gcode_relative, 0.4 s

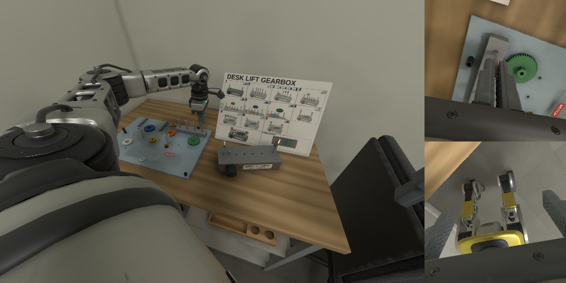R 300 -100 324, 0 0 -100, 0 -100 0, 110. L 445 475 87, 0 0 -100, -83 -55 0, 4. Base. Head 45 43. Camera 99 59 468, 52 52 -68, 71 -71 0

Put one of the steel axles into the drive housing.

T2 G91 G1 X0.3 Y-7.6 Z60.6 A0.0 B0.0 C0.0 S0.0
